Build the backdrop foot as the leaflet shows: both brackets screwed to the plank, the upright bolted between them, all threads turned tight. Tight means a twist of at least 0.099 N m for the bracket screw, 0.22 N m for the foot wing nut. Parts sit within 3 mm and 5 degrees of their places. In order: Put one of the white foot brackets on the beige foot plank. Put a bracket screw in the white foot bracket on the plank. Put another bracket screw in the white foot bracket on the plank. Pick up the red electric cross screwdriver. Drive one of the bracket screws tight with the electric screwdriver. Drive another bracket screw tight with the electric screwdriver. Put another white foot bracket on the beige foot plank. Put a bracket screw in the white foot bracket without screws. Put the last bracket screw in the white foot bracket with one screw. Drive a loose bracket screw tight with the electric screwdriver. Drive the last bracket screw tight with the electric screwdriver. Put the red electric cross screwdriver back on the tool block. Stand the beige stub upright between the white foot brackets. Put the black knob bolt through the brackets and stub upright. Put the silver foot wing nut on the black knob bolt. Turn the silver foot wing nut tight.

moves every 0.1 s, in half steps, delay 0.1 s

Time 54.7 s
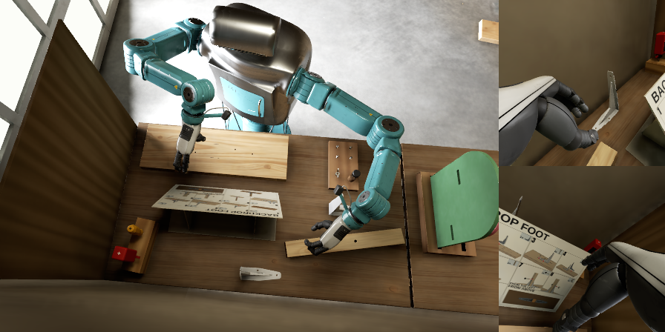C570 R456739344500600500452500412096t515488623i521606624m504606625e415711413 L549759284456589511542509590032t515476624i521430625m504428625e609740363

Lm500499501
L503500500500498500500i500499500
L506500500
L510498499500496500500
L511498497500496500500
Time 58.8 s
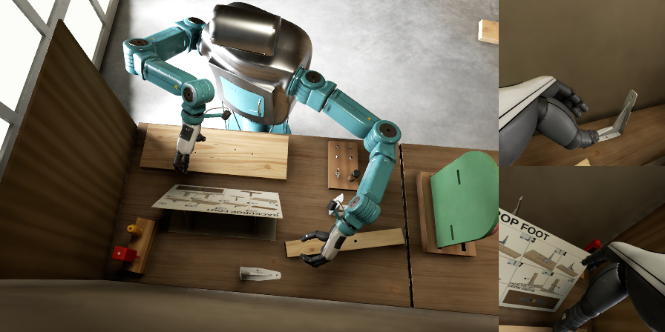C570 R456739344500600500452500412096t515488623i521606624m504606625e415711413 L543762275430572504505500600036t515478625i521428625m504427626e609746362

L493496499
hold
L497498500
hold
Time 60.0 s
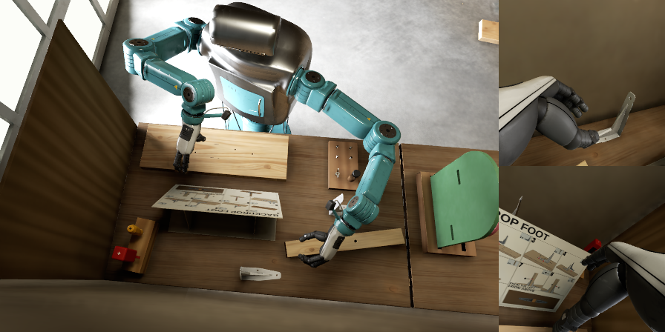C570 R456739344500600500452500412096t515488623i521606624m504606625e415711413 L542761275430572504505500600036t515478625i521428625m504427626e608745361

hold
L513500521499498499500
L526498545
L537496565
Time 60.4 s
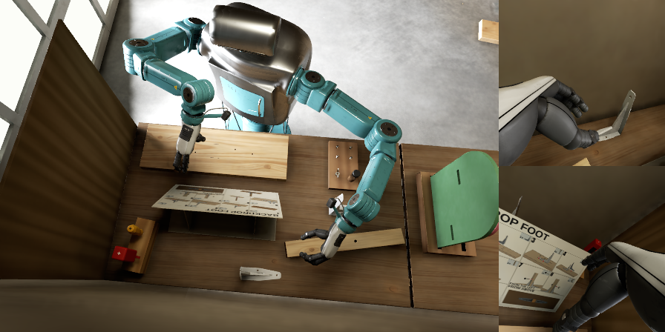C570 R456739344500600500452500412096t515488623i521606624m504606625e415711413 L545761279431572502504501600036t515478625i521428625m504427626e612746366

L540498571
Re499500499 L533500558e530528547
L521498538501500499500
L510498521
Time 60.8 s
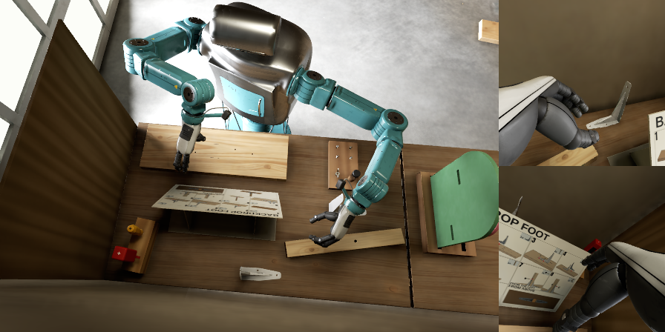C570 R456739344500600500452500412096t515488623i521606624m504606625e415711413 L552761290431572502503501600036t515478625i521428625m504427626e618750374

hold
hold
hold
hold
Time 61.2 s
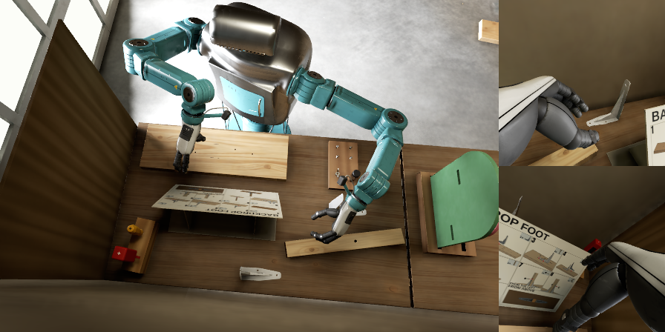C570 R456739344500600500452500412096t515488623i521606624m504606625e415711413 L553761292431573502503500600036t515478625i521428625m504427626e619752376

hold
L497500500
hold
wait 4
Re500498500 Le497512497
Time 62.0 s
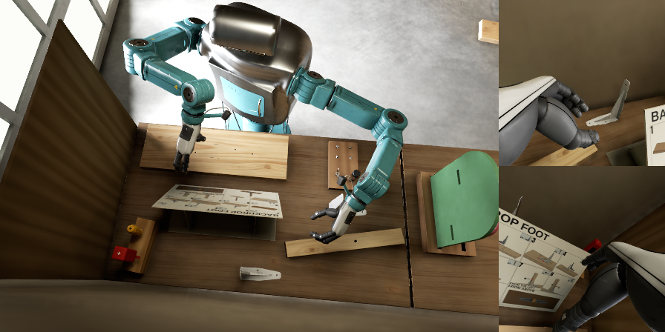C570 R456739344500600500452500412096t515488623i521606624m504606625e415711413 L552761292431573502504500600036t515478625i521428625m504427626e619752376

hold
Le494516497
L500502500
Le494514494
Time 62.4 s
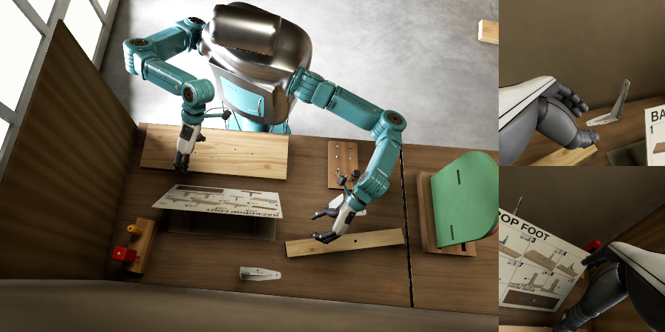C570 R456739344500600500452500412096t515488623i521606624m504606625e415711413 L552761292431573502504500600036t515478625i521428625m504427626e618754375

hold
Le493520493
hold
Le491522492
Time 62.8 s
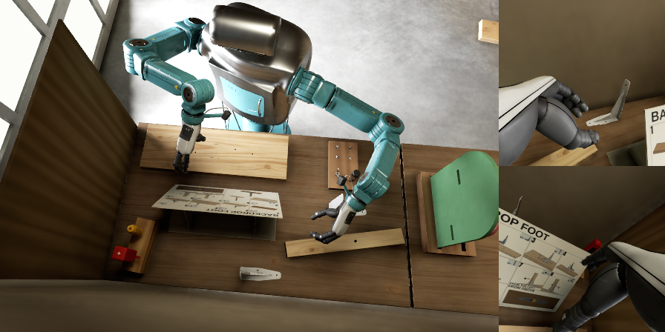C570 R456739344500600500452500412096t515488623i521606624m504606625e415711413 L553761292431573502503500600036t515478625i521428625m504427626e617757374

Le490528490
Le487530487
Le486534489
Le482534485
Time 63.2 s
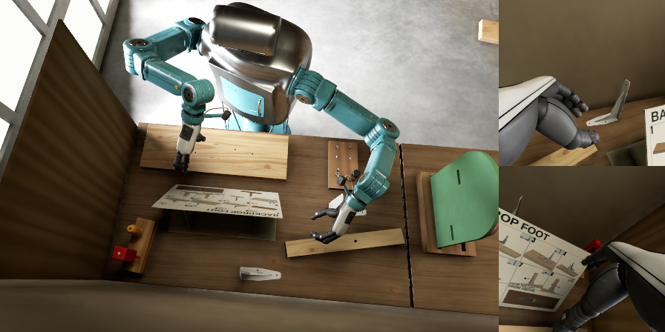C570 R456739344500600500452500412096t515488623i521606624m504606625e415711413 L552761292431573502503500600036t515478625i521428625m504427626e615762372

Le476538482
Le474538480
hold
hold
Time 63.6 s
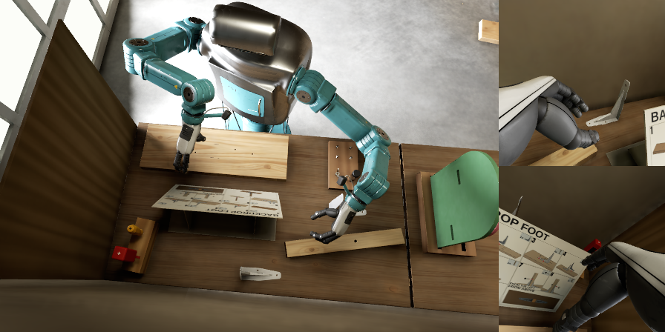C570 R456739344500600500452500412096t515488623i521606624m504606625e415711413 L552760292431572502503500600036t515478625i521428625m504427626e610771368

hold
hold
hold
L480498477
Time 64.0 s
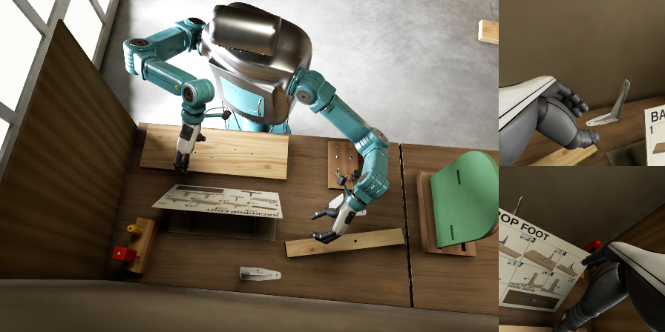C570 R456739344500600500452500412096t515488623i521606624m504606625e415711413 L552760292431573502504500600036t515478625i521428625m504427626e610771368

L463496455e493456473
L459494442500500503500e477464461
L459494439e453494448
L454494438e433514439
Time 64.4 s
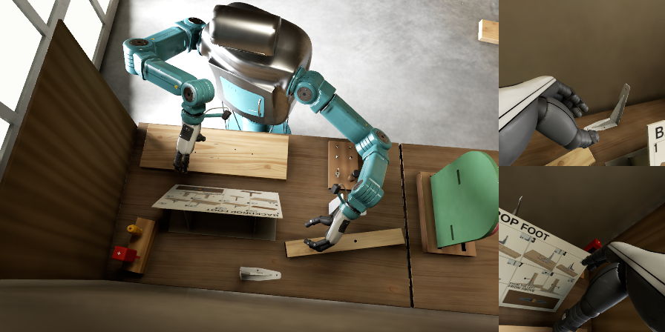C570 R456739344500600500452500412096t515488623i521606624m504606625e415711413 L546760285431572503504500600036t515478625i521428625m504427626e608765363

L443494430
L442492428
L453492445
L470494465
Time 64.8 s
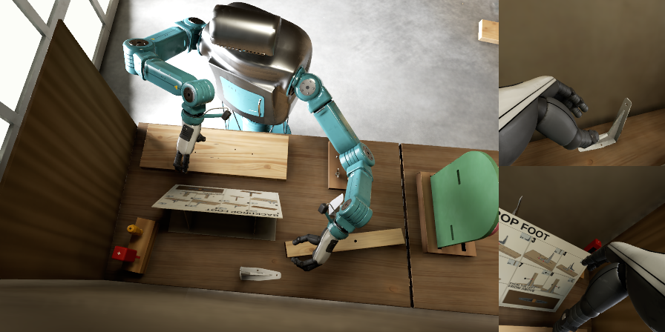C570 R456739344500600500452500412096t515488623i521606624m504606625e415711413 L536759270430572504504499600036t515478625i521428625m504427626e591766349

L486498483
L497500494
hold
hold
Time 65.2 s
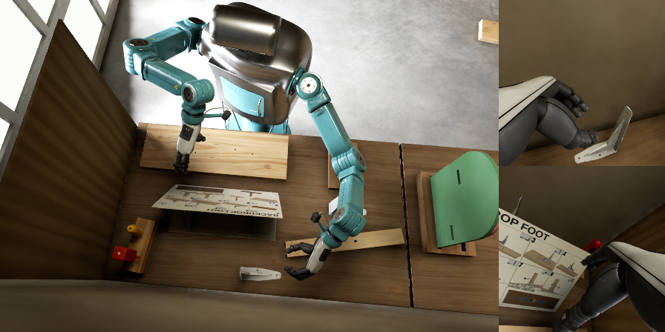C570 R456739344500600500452500412096t515488623i521606624m504606625e415711413 L532758266430572503504500600036t515478625i521428625m504427626e586764346

hold
Le517484506
Le528470508
Le530466510
L500500500e526470511
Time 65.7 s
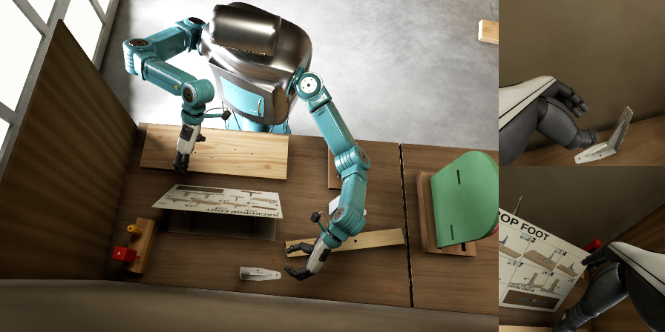C570 R456739344500600500452500412096t515488623i521606624m504606625e415711413 L532758265431572503504500600036t515478625i521428625m504427626e589761347

Le523470511
Le518466507
Le516470507
Le513474507
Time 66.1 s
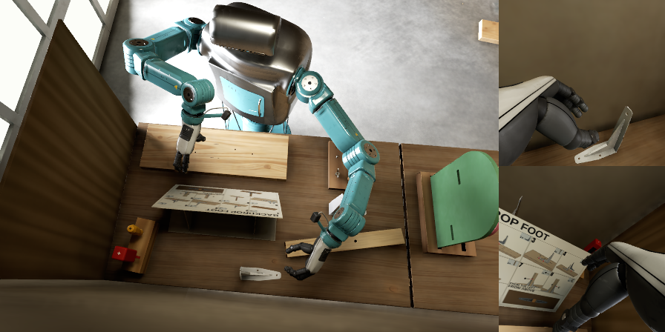C570 R456739344500600500452500412096t515488623i521606624m504606625e415711413 L531758265430572503504500600036t515478625i521428625m504427626e594755349

Le511476508
Le509476506
Le509474506
Le506474503
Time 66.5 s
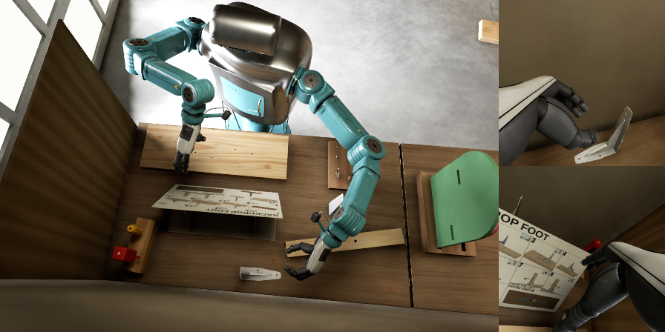C570 R456739344500600500452500412096t515488623i521606624m504606625e415711413 L532758266430572503504500600036t515478625i521428625m504427626e596749350

Le507474507
Le506474506
Le503478503
hold
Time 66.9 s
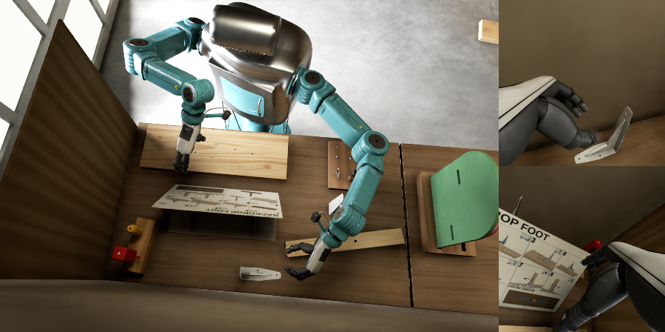C570 R456739344500600500452500412096t515488623i521606624m504606625e415711413 L532758266430572503504500600036t515478625i521428625m504427626e597743352

hold
hold
L483522492
L466548480500502500500
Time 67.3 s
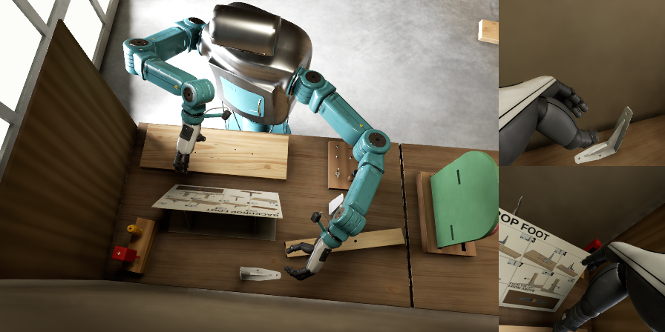C570 R456739344500600500452500412096t515488623i521606624m504606625e415711413 L532758265430572503504500600036t515478625i521428625m504427626e597742352

L452566472e467510479
L448574471
L446580475499500499500
L448588479
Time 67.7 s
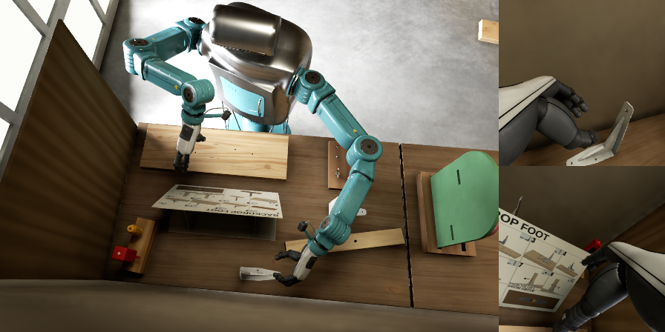C570 R456739344500600500452500412096t515488623i521606624m504606625e415711413 L521773260430572504505500600036t515478625i521428625m504427626e588746346

L452588483
L459586487
L467570490
L476552493
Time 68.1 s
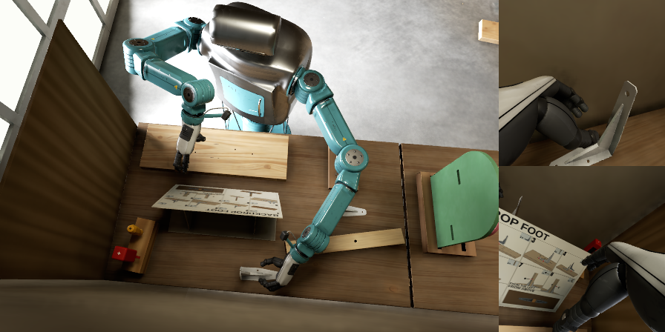C570 R456739344500600500452500412096t515488623i521606624m504606625e415711413 L512789257431572503505500600036t515478625i521428625m504427626e582752343

L486528497e487504496
hold
hold
hold
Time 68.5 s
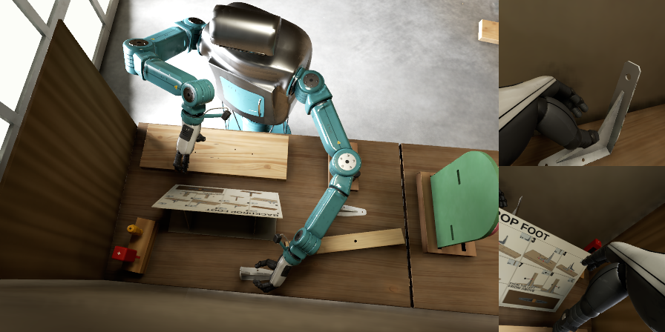C570 R456739344500600500452500412096t515488623i521606624m504606625e415711413 L509796256431572503505500600036t515478625i521428625m504427626e579754341

L492524500t500498500i500503500m500503500
L482548501500498500500t500494499m500503499
L476562502t500498500i500502500
L479562502500498500500
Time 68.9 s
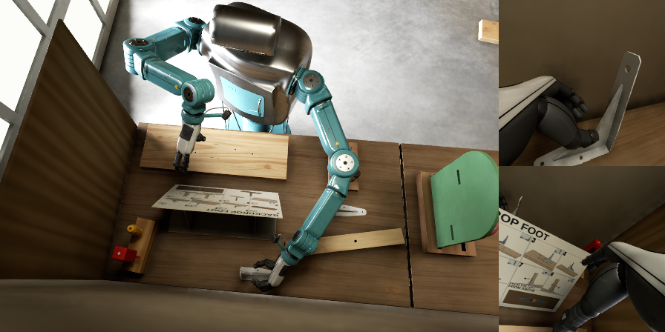C570 R456739344500600500452500412096t515488623i521606624m504606625e415711413 L506803256431572503504500600031t515475624i521430625m504430625e576758341

L482554501
L484546501
L486538500
L489532500
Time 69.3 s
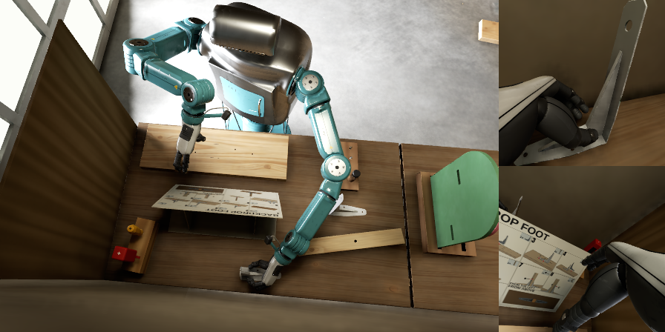C570 R456739344500600500452500412096t515488623i521606624m504606625e415711413 L502814256431572502504500600031t515476625i521430625m504430625e571764340

L493518501
hold
L500500500
hold
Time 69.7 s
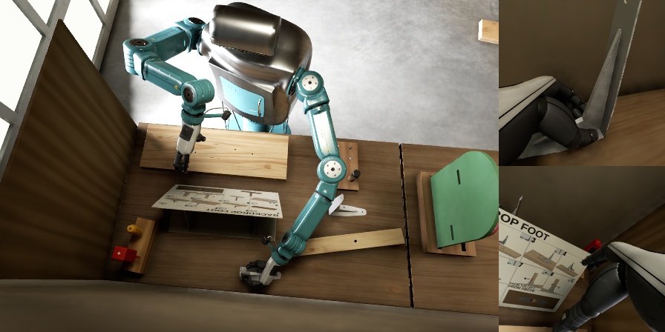C570 R456739344500600500452500412096t515488623i521606624m504606625e415711413 L501817256431572502503500600031t515476625i521430625m504430625e570765340

hold
Lt500497500i500503500m500502501
Lt500495500i500505500m500504501
Lt500495500i500505500m500504500
Lt500495500i500505500m500506500
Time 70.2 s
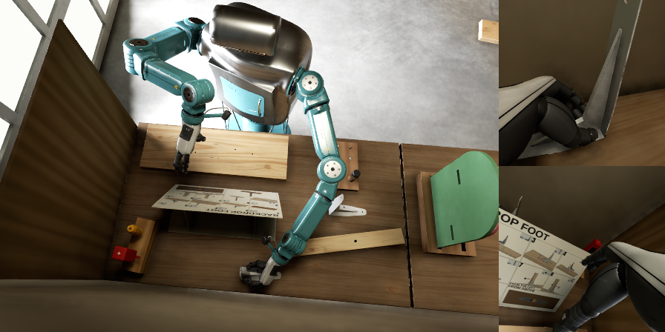C570 R456739344500600500452500412096t515488623i521606624m504606625e415711413 L501817256431572502503500600025t515473625i521434625m504433626e570765340

Lt500495500i500505500m500506500
Lt500495500i500505500m500505500
Lt500495500i500506500m500506500
Lt500495500i500506500m500506500
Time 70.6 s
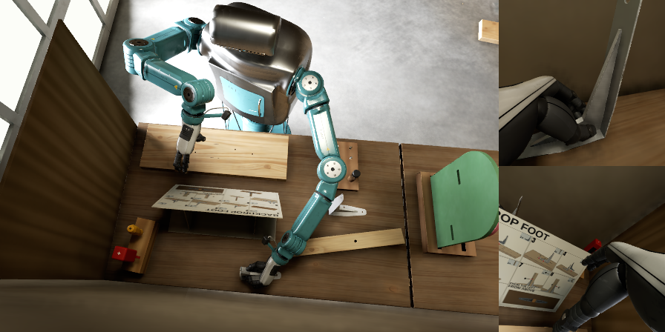C570 R456739344500600500452500412096t515488623i521606624m504606625e415711413 L501817256431572502503500600014t515468625i521439626m504439626e570765340

Lt500495500i500506500m500506500
Lt500499499i500503499m500502499
Lt500491497i500505498m500503498
Lt501482494i499509496m500505497
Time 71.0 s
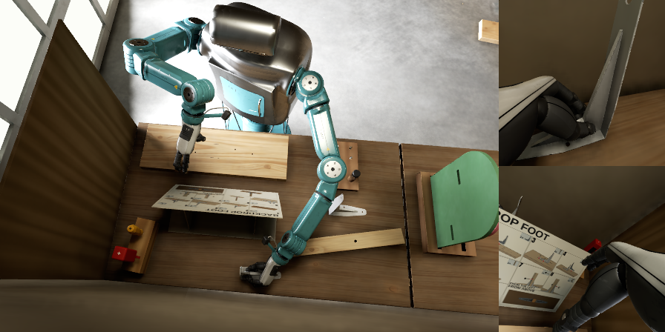C570 R456739344500600500452500412096t515488623i521606624m504606625e415711413 L501817256431572502503500600008t515466625i521444626m504443626e570765340

Lt502477491i499512495m500507497
Li499512495
Lt502478491i499513494m500508496
Lt502479492
Li499513495
R496498501 L500494500
R479490510497502503500 L503470500
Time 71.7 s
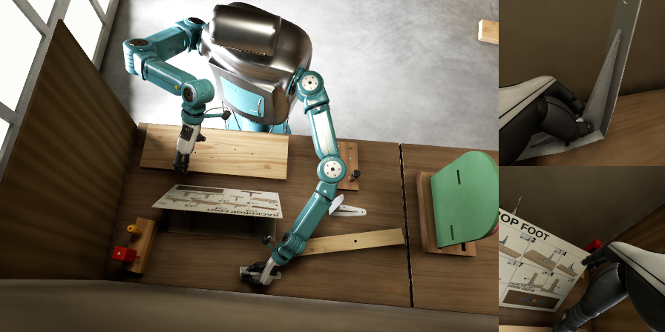C570 R456739344500600500452500412096t515488623i521606624m504606625e415711413 L501817256431572502503500600006t515464624i520444625m503443625e570765340

R456480521493502507500 L507442499
R437472533490502510500 L516420501e528450500
R427468537489504511500 L523410506e535446504
R422466539489504511500 L535406510501500501500e545448511
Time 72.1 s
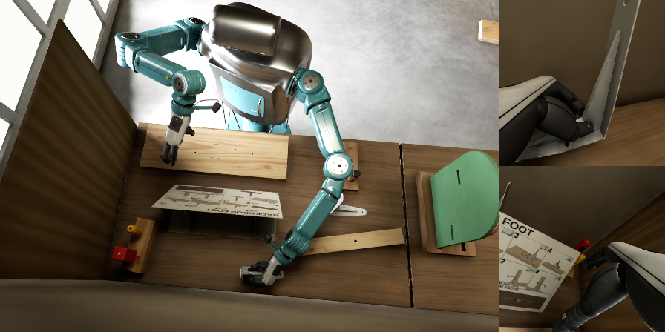C570 R445734349494600494451492413096t515488623i521606624m504606625e408710418 L503804256431572502503500600006t515464624i520444625m503443625e574759340

R421470540492504511500 L545404514
R420484541 L551402517
R421502543501500499500 L552400518
R425526544510496490500e441528557 L550400521
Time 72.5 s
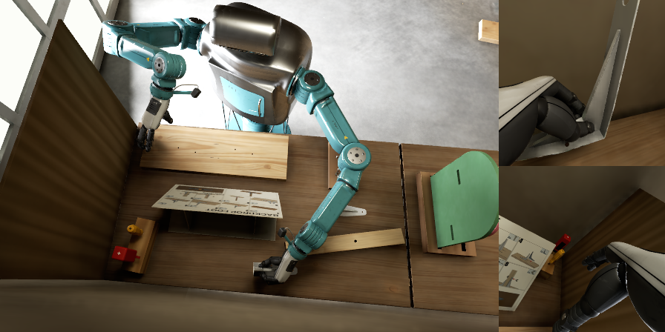C570 R428730357489599489450485415096t515488623i521606624m504606625e396709429 L513784259430572502503500600006t515464624i520444625m503443625e585749344

R434542541515494484500 L544400524
R449544531514496486500 L537398528
R465534521511498489500 L530398532
R483518511 L524398535e523468520
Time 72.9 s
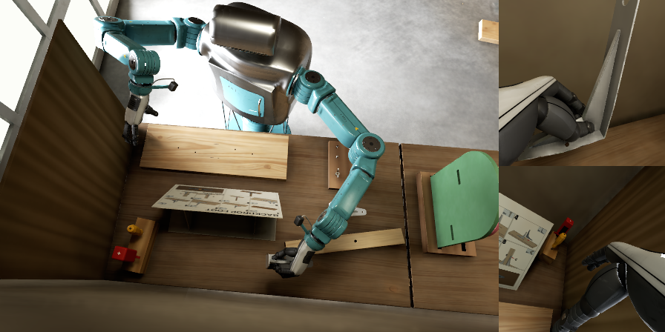C570 R415738365499600498452497412096t515488623i521606624m504606625e385717440 L522762265430572502503500600006t515464624i520444625m503443625e593742349

R496504504 L519400538
L514416534
L510440524
L503468511
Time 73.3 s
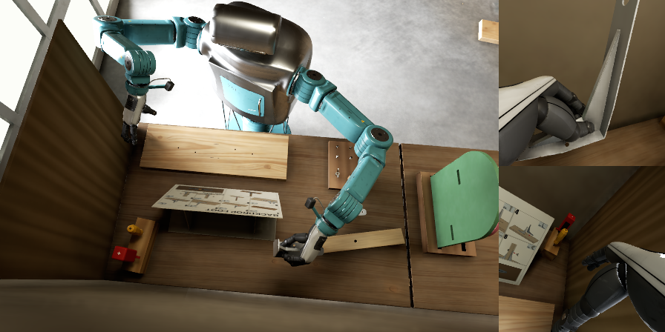C570 R414739366500600500452500412096t515488623i521606624m504606625e383718442 L526741273430572502503500600006t515464624i520444625m503443625e597736353

L500488506
hold
L500500500
B499499501
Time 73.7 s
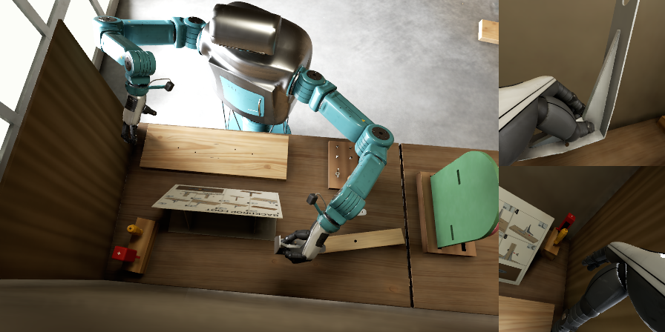C570 R414739366500600500452500412096t515488623i521606624m504606625e383718441 L526740274430572503503500600006t515464624i520444625m503443625e597735353

B494496507
Lt501479492i500514494 B484489518
B473481530
R500496508500498500500 B464475540
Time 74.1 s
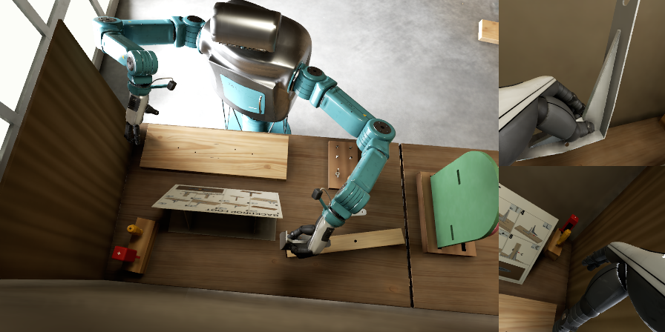C570 R417739368500600500455500411096t515488623i521606624m504606625e384718442 L532741279430572500500499600006t515464624i520444625m503443625e599735359

B457470548
R499500501500500500500 B452466554
B451464556
B452465555
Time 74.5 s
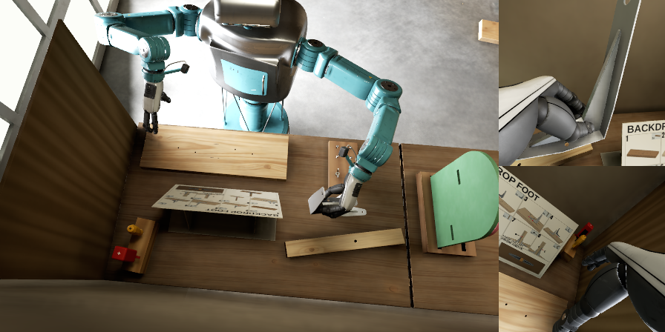C570 R429739379500600500470500405096t515488623i521606624m504606625e384718446 L557740309431571489484500599006t515464624i520444625m503443625e610735395

B456468550
R500502497 B462473543
B471479534
L500500497501500499500 B481486523
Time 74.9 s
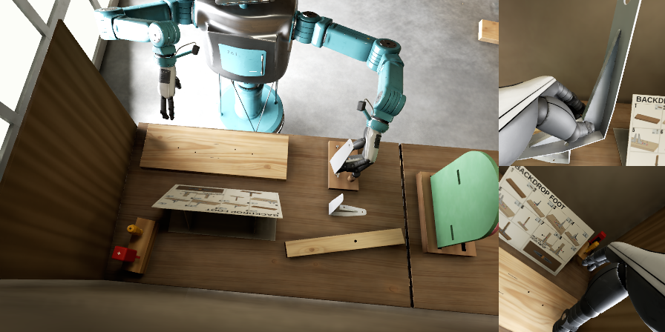C570 R439739392500600500485500401096t515488623i521606624m504606625e384718452 L576740343433571478469500595006t515464624i520444625m503443625e615736442

B491494510
hold
hold
hold
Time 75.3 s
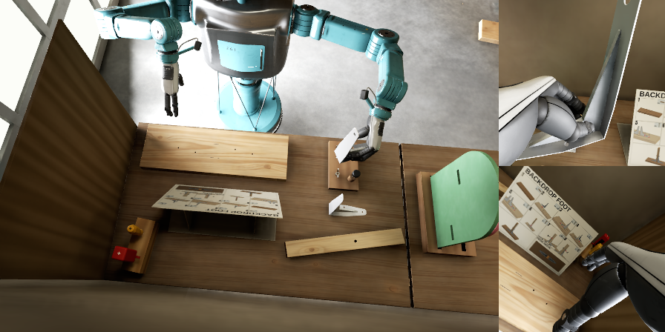C570 R440739393500600500487500401096t515488623i521606624m504606625e384718452 L578740346434572478467499594006t515464624i520444625m503443625e615735446

hold
hold
hold
L473516507500504500500
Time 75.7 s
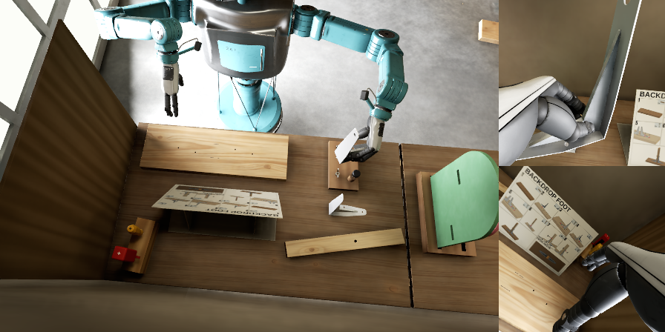C570 R440739393500600500487500401096t515488623i521606624m504606625e384718452 L578740347434572478467499595006t515464624i520444625m503443625e615735446

L445532516500506500500
L425544522500508500500
L415550526500510500500
L410552526500512500500
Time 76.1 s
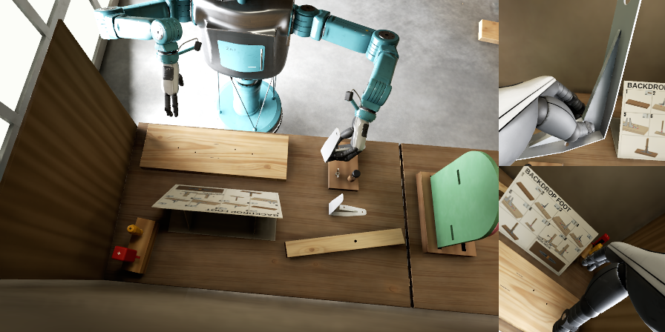C570 R440739393500600500487500401096t515488623i521606624m504606625e384718452 L563749351433572481473500596006t515464624i520444625m503443625e617738447

L407554526500512500500
L407554526500510500500e494502489
L408554527500510500500e490500484
L408552527501512501500e486504477
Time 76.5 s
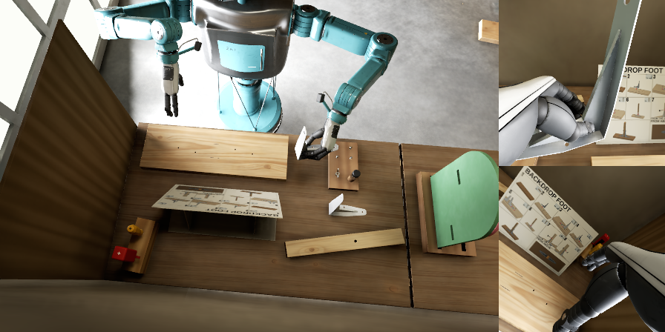C570 R440739393500600500487500401096t515488623i521606624m504606625e384718452 L545759356432572486479500598006t515464624i520444625m503443625e616739445

L410554526501512501500e481508470
L410552526500512500500e476504468
L410552526500510500500
L408550527499510501500
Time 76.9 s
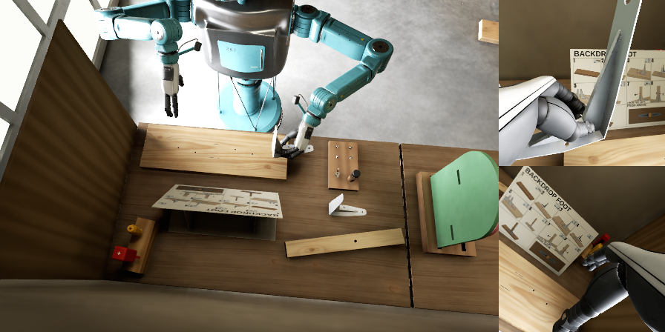C570 R440739393500600500487500401096t515488623i521606624m504606625e384718452 L525770362431572492488500599006t515464624i520444625m503443625e612740439

L408558527500510500500
L408554524500512500500
L408552524500512500500e452520452
L408552527500510500500e446522452
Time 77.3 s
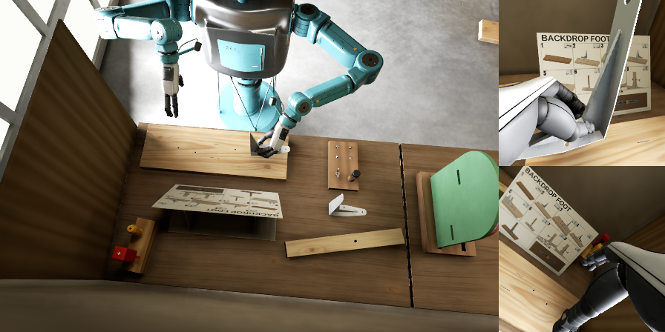C570 R440739393500600500487500401096t515488623i521606624m504606625e384718452 L506782368431572498496500600006t515464624i520444625m503443625e603744430

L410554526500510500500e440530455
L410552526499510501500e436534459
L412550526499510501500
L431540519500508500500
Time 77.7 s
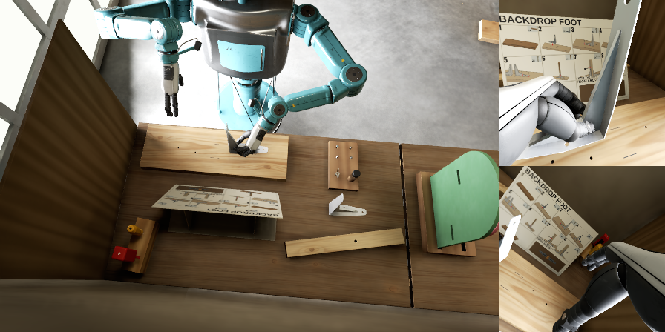C570 R440739393500600500487500401096t515488623i521606624m504606625e384718452 L486794374431572503504500600006t515464624i520444625m503443625e591750420

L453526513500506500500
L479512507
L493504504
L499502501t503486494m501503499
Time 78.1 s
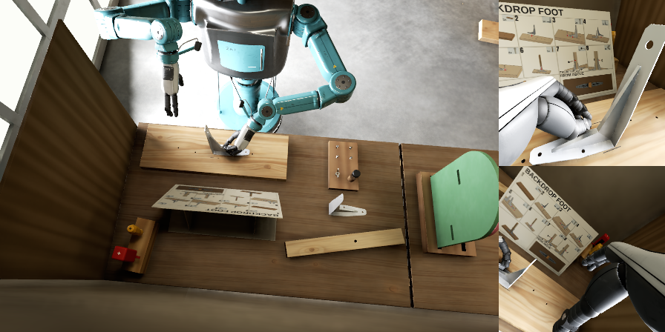C570 R440739393500600500487500401096t515488623i521606624m504606625e384718452 L477799376431572505508500600000t514456622i520448624m504448623e582755416

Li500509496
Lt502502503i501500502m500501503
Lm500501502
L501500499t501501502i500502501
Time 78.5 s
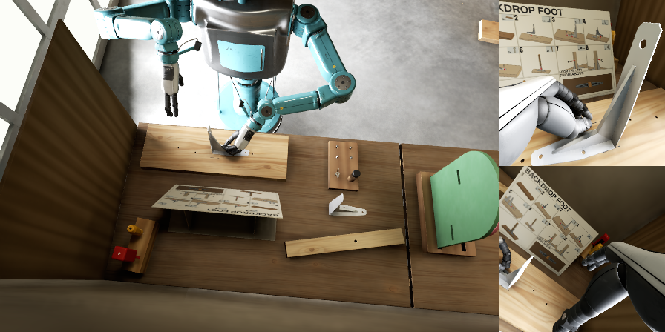C570 R440739393500600500487500401096t515488623i521606624m504606625e384718452 L477799376431572505508500600000t514457624i521447625m504448625e582756416

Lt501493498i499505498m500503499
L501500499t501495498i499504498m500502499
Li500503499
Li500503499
